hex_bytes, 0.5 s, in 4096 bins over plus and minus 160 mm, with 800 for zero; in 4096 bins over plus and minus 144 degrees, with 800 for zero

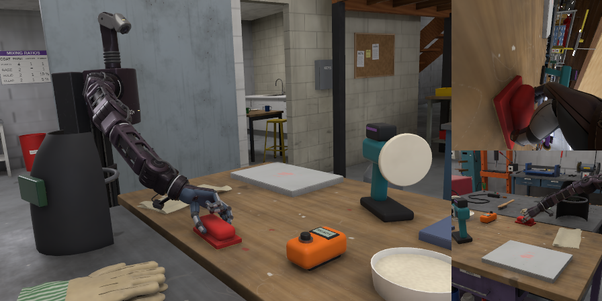R -46 335 825, 38 66 -65, 87 0 50, 51, tips 13 7 104, 20 71 105, 5 71 105, -8 34 56, -18 32 50. Camera 363, -1 18 98, 100 6 0

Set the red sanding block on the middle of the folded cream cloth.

8007FF8008008008009A78098D27E17F37B37FA7FF78D7E98018007E5800800800
